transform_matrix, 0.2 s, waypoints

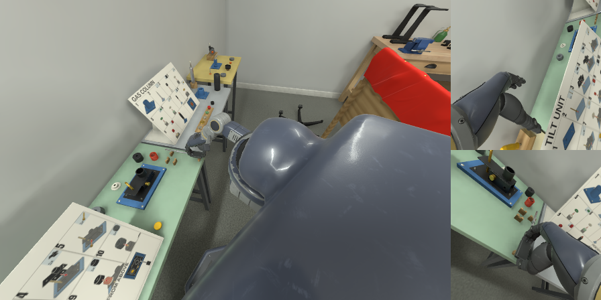R 432 -375 46, 0 0 -100, 94 35 0, 43, tips 15 19 124, 24 77 125, 5 77 125, -10 41 57, -22 41 52. L 387 344 325, 0 0 -100, -94 35 0, 96, tips 15 12 123, 21 -106 124, 4 -106 125, -13 -107 122, -28 -104 102. Base. Head -57 50. Camera 74 -65 625, 34 -54 -77, -84 -54 0
right matrix: -0.349 0.937 0.004 0.432 0.937 0.349 -0.001 -0.375 -0.003 0.003 -1.000 0.046; gripper: 0.043; thumb: 0.015 0.019 0.124; index: 0.024 0.077 0.125; middle: 0.005 0.077 0.125; ring: -0.010 0.041 0.057; little: -0.022 0.041 0.052
left matrix: -0.346 -0.938 0.000 0.387 -0.938 0.346 0.002 0.344 -0.002 0.001 -1.000 0.325; gripper: 0.096; thumb: 0.015 0.012 0.123; index: 0.021 -0.106 0.124; middle: 0.004 -0.106 0.125; ring: -0.013 -0.107 0.122; little: -0.028 -0.104 0.102
base: 0.000 0.000 0.000
head: -1.003 0.876

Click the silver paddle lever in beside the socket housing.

right matrix: -0.349 0.937 0.004 0.409 0.937 0.349 -0.001 -0.351 -0.002 0.003 -1.000 0.060; gripper: 0.027; thumb: 0.017 0.038 0.120; index: 0.022 0.065 0.123; middle: 0.006 0.066 0.123; little: -0.022 0.042 0.051
left matrix: -0.346 -0.938 0.000 0.387 -0.938 0.346 0.001 0.344 0.000 0.000 -1.000 0.325
head: -1.002 0.876
